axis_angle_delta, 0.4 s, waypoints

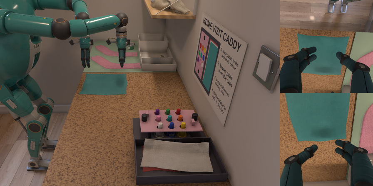R 648 -165 906, 0 1 -100, 1 100 1, 46, tips 0 -32 146, 12 31 147, -12 31 146. L 455 -167 904, 0 -1 -100, 1 100 -1, 51, tips 0 35 145, 12 -34 147, -12 -34 147. Base. Camera 658 -1334 1411, 7 85 -52, 100 -7 3

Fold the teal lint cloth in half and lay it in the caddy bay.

right position: 0.0 -0.1 0.0; gripper: 4.6; thumb: 0.0 0.0 0.0; index: 0.0 0.0 0.0; middle: 0.0 0.0 0.1
left position: 0.0 -0.1 0.0; gripper: 5.2; thumb: 0.0 0.0 0.0; index: 0.0 0.0 0.0; middle: 0.0 0.0 0.0
base: -0.4 1.2 0.0
